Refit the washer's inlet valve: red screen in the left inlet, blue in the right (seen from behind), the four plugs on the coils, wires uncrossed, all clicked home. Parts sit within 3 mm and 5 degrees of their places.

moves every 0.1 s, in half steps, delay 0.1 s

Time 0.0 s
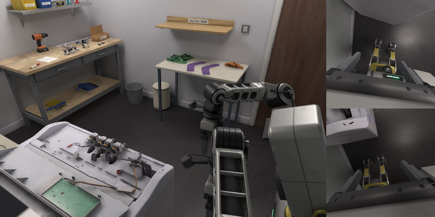C531 R542641411500600500549500587110e609601433 L532632339501600500549500587110e522597270

hold
B500500498
B500500493
B501500487
B502500480
B502500472
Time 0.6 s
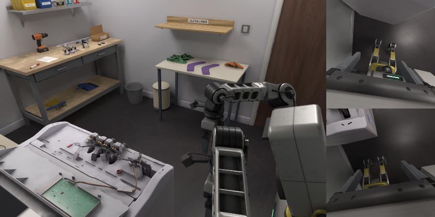C531 R543641412500600500551500586110e611601433 L532632340501600500550500586110e521597271

R501500502 B502500465
L501500502 B502500459
B503500454
B504500448
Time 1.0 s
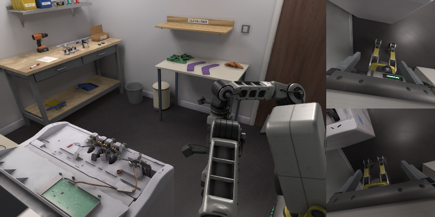C531 R551641418500600500559500581110e620601432 L533632347501600500559500581110e515597280

B504500442
B504500437
B504499433
B505499429
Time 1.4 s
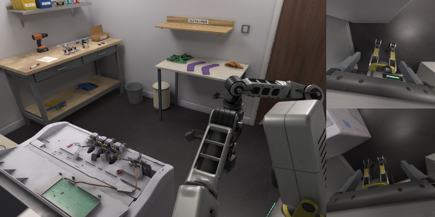C531 R565641426500600500572500570110e636601428 L535632360501600500572500570110e506597296

B505500425
B505500421
R502500499 B505500419
B506499417
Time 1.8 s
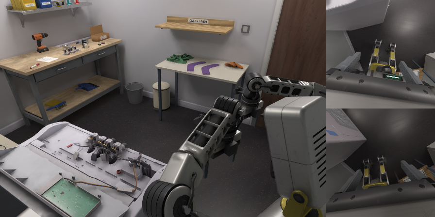C531 R585641433500600500585500552110e655601420 L542632375501600500585500552110e500597319

B506499415
B506500414
B505500414
B505500414
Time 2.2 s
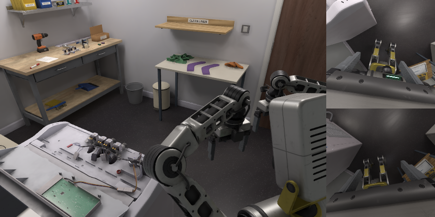C531 R610641436500600500596500529110e674601405 L553632390500600500596500529110e498597347

B505499415
B506499416
B506499418
B505500420
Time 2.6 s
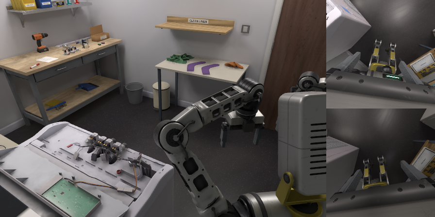C531 R635641431500600500600500504110e689601386 L568632401500600500600500504110e504597374

B505500423
B505500426
B505500430
B504500435
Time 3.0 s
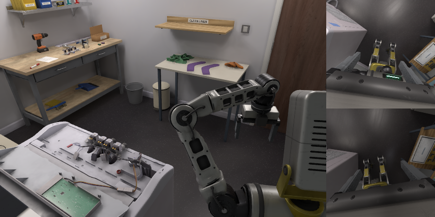C531 R655641422500600500598500481110e697601366 L583632408500600499598500481110e515597396

B504500440
B503499445
B503499450
R500500500 B503500456
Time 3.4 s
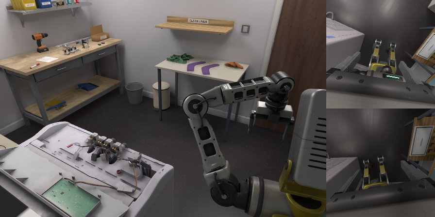C531 R670641412500600500593500464110e701601348 L597632411500600499593500464110e527597412

R498500501 B503500463
B502500469
B501500476
B501500482
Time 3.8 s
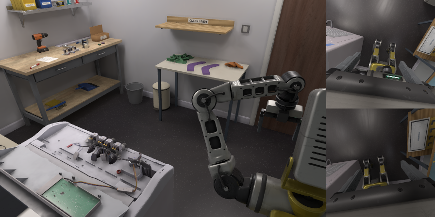C531 R678641404500600500588500453110e701601338 L605632412500600499588500453110e536597420

R498500501 L497500500 B501500489
hold
B502500502
B505500505
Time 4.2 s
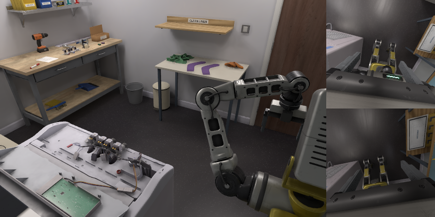C531 R680641402500600500586500450110e701601334 L608632412500600499587500450110e539597423

B509500508
R501500502 B514500511
B518500514
B521501516
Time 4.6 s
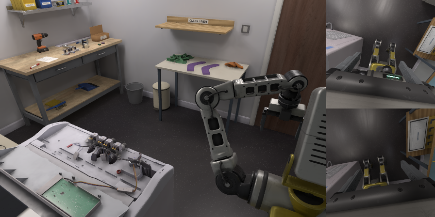C531 R680641406500600500588500452110e703601340 L608632415500600500588500452110e539597425

B524501519
B527501522
B531500526
B535501528
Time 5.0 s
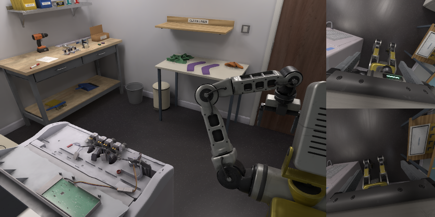C531 R681641420500600500590500457110e708601354 L608632425500600500590500457110e539597430

R500500503 B538501531
B541501533
L498500501 B544501536
B548502539
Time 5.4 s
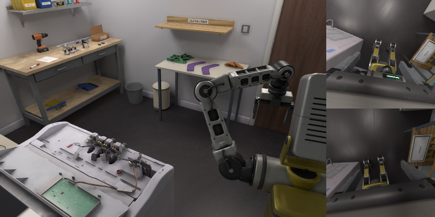C531 R681641442500600500594500465110e714601379 L608632439500600500594500465110e539597439

B550502541
B553502543
B556502545
B559503548
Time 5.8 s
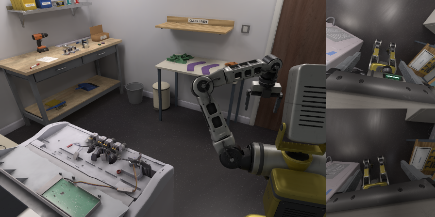C531 R679641470500600500597500477110e718601411 L606632459500600500597500477110e537597450

B561503550
B563503552
B565503553
B567503554
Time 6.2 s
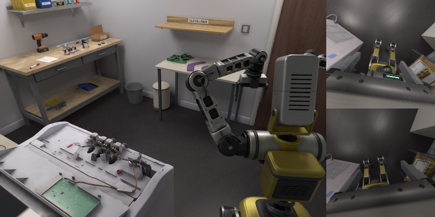C531 R670641504500600500600500491110e718601452 L600632482500600500600500491110e534597463

B569504556
B571504558
R497500500 B572504559
B573504560
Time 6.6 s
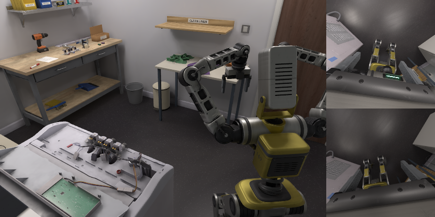C531 R655641540500600500600500508110e711601497 L590632507500600500600500508110e527597477

B574504561
B575504561
B576504562
B577505563
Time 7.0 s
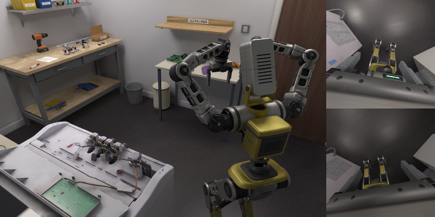C531 R632641576500600500597500526110e694601543 L574632532500600500597500526110e517597491

B578505563
B578504563
B578504563
B577504563
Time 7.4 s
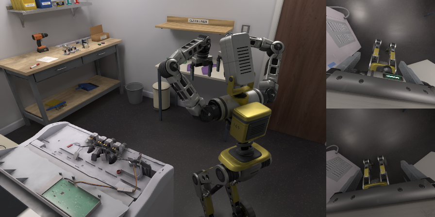C531 R601641608500600500590500543110e669601588 L552632554500600500590500544110e505597504

L499500498 B577505563
B577505563
B576505562
B575504561
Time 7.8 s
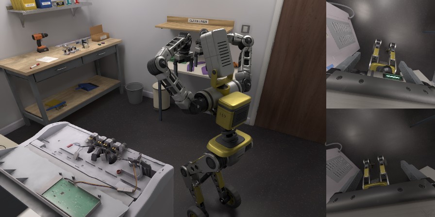C531 R565641634500600500580500560110e635601627 L527632572500600500580500560110e490597513

B574504560
B573504559
B571504558
B570503557
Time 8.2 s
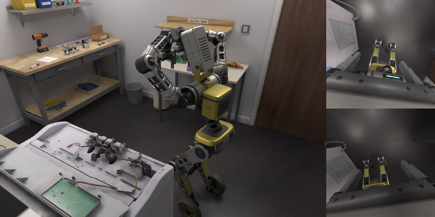C531 R527641653500600500568500573110e597601658 L501632585501600500568500573110e474597520

B568503556
B567503555
B564503553
B562503551
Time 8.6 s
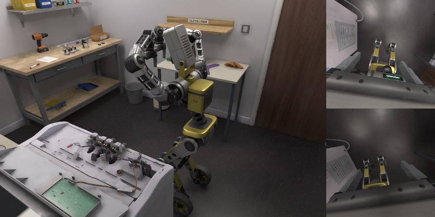C531 R489641663500600500555500583110e557601680 L474632592501600500555500583110e459597524

B560503548
B558503546
B555502545
B552502543
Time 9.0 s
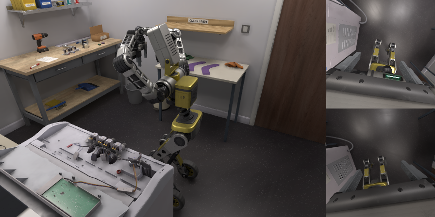C531 R454641667500600500542500591110e519601694 L450632594501600500542500591110e445597525

B549502540
B546502537
B543501535
B540501533
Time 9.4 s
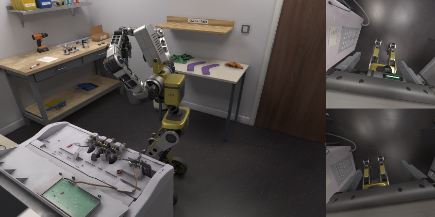C531 R425641666500600500531500595110e487601701 L430632593501600500531500595110e434597524

R501500502 B537501530
L500500500 B533501527
B530500524
B526500522
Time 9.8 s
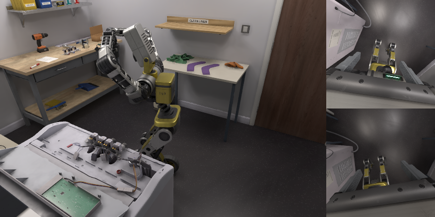C531 R404641663500600500522500597110e462601704 L416632591501600500522500598110e426597522

B523500519
R503500500 B519501516
B516501512
B512500509
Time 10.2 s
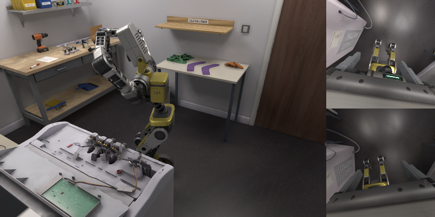C531 R391641661500600500517500599110e447601704 L407632589501600500516500599110e421597521

B508500506
B504500504
B501500503
B500500505
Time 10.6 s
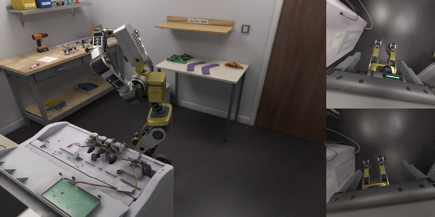C531 R386641660500600500515500599110e441601704 L403632588501600500514500599110e418597521

B501500510
B502500516
B503500521
R499500498 B504500526
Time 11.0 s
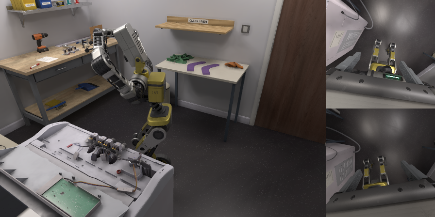C531 R384641657500600500512500599110e438601703 L403632587500600500512500599110e421597519

B504500532
B505500538
B505500542
B506500547
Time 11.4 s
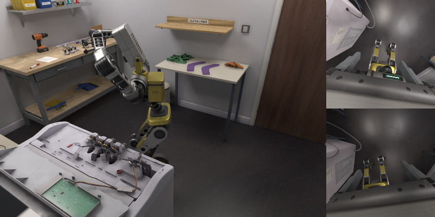C531 R378641649500600500503500600110e427601700 L404632581500600500502500600110e427597515

B506500551
B507500556
B508501560
R499500498 B508501564
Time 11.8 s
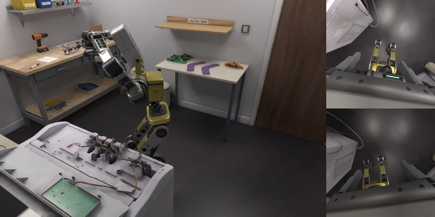C531 R370641635500600500488500599110e411601693 L406632571500600500487500599110e438597510

B508501568
L502500499 B509500571
B510500574
B510501577
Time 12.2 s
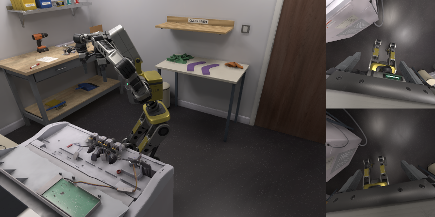C531 R362641614500600500468500595110e391601678 L410632559500600500468500595110e455597505

B510501580
B510501582
B510501583
B510501585
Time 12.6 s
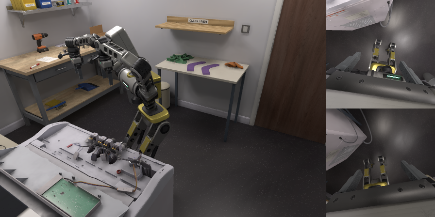C531 R359641588500600500447500585110e372601658 L419632546500600501447500585110e474597504

B510501586
B511501587
B511501588
B511500588
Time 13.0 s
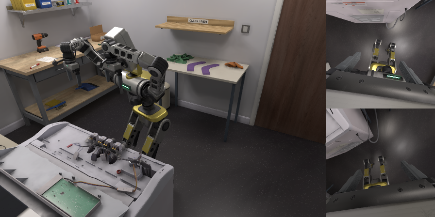C531 R363641561500600500427500568110e357601631 L431632534500600501427500568110e495597508

B511500588
B511501587
B511501586
B510501585
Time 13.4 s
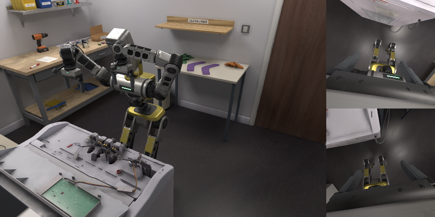C531 R373641534500600500412500547110e350601600 L446632527500600501412500547110e515597518

B510501583
B510501581
B510501579
B510501577
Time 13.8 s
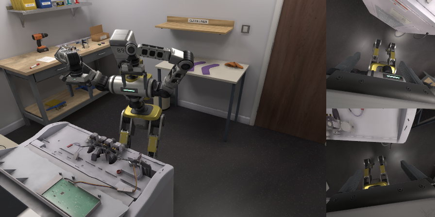C531 R389641512500600500403500524110e350601571 L462632523500600500403500524110e531597532

B509500574
B509500570
B508500567
B508501563
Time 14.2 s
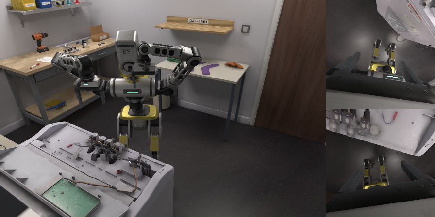C531 R408641496500600500400500502110e357601545 L476632523500600500400500502110e541597547

B507501560
B507500555
B506500551
R498500501 B506500546
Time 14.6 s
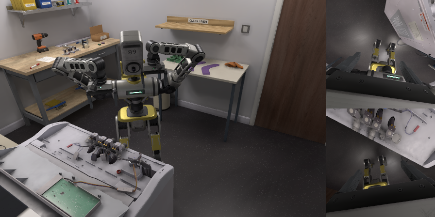C531 R426641487500600500401500484110e366601526 L488632525500600500401500484110e548597561

B505500541
B505500536
L497500500 B504500531
B503500526
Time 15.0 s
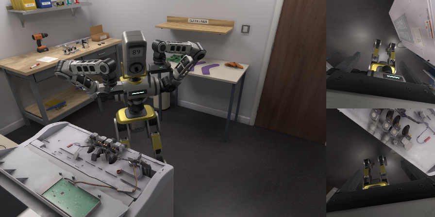C531 R438641483500600500404500471110e375601513 L495632528500600500404500471110e550597571

B502500521
R497500500 B502500515
R497500500 B502500509
B501500504
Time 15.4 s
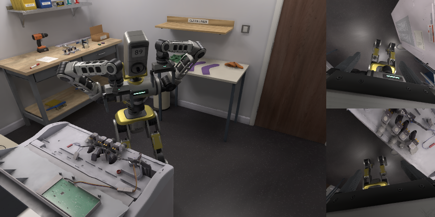C531 R445641481500600500406500465110e380601507 L499632530500600500406500465110e551597576

hold
hold
hold
hold
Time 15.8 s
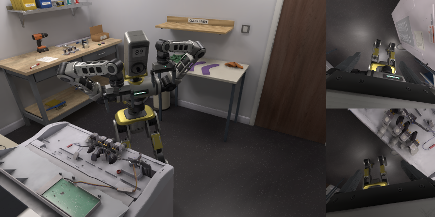C531 R446641481500600500406500465110e380601507 L499632530500600500407500465110e551597576

R500496500 L500496500
R500488500e500488500 L500488500e500488500
R500480500e500478500 L500480500e500478500
R500482500e500478500 L500482500e500478500
R500492500 L500492500
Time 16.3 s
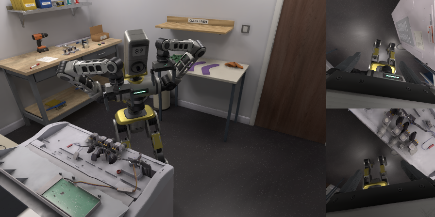C531 R446638481500600500406500465110e380599507 L499630530500600500406500465110e551595576

hold
hold
hold
R498506481500512500460 L523500510
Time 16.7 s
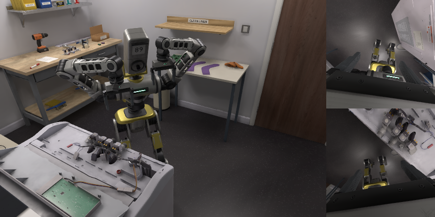C531 R446638480500600500406500465110e380598507 L499629530500600500407500464110e551594576

R494516461500524500460 L551500518
R494522448500532500460 L573500526
R493524444500534500460 L584498530e549538545
R493524441500536500460 L589500534e547540549
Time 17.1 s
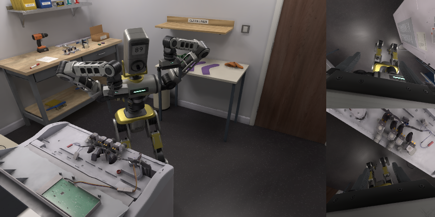C531 R444641472500600500402500482050e381599505 L511629534499600500406499465110e558598581

R492524442500536500476 L589500534e544544544
R492524442498536501500e512518477 L577500528e533540538
R493524441500536500500e513524472 L560500523e516522539
R492524439500536500500 L533500512e504506530
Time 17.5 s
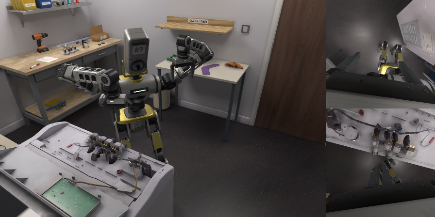C531 R443646460500600500400500509011e384601501 L528629541499600500406499465110e567607590

R491524441500536500500 L511500504
R491524441497536500500
R493524441497536500500e517526473
R492524442500536500500
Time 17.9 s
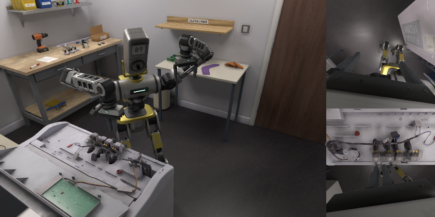C531 R441651447500600500406500535011e387605496 L531629542499600500406500465110e567608594

R491526441500536500500
R491528438500536500500
R494530435498536501500
R492538429498536501500e538542467 L500500500
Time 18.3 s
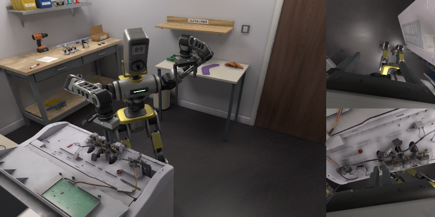C531 R439657434500600501419500559011e393611490 L531629542499600500406500465110e567608594

R491544428500536500500
R490542436499530498500
R494532451497522500500
R497516471498512501500
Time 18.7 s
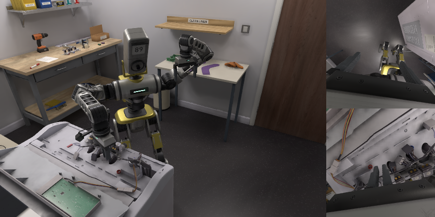C531 R437665420500600500435500576011e402620483 L531629542500600500406500465110e567608594

hold
hold
hold
hold
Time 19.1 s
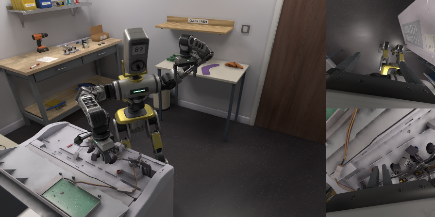C531 R437667418500600500438500579011e406623482 L531629542499600500406500465110e567608594

hold
B504500500
B515500500
B526500500
B528500500
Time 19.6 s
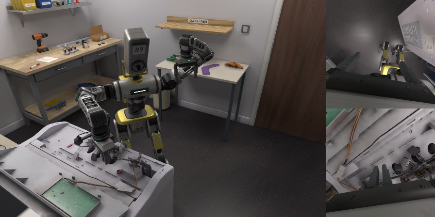C531 R438666415500600500438500578011e407623479 L532629539500600500406500465110e568608592

B518500500
hold
hold
hold
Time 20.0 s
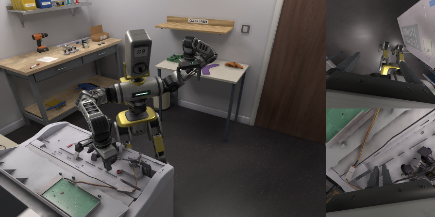C531 R441667408500600500438500578011e410623472 L534629532499600500406500465110e571608584

hold
hold
hold
R513506513500498500500
R527512524500496500500
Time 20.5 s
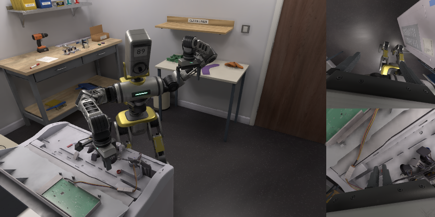C531 R441667408500600500438500578011e410623472 L534629533499600500406500465110e571608585

R532514530500494500500
R531516529500494500500
R521526519
R510536510
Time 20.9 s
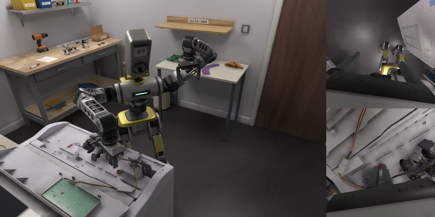C531 R447670414499600500435500576011e407621473 L534629533499600500406500465110e571608585

R503540503e484520493
R500538500
R499530498
R500520500
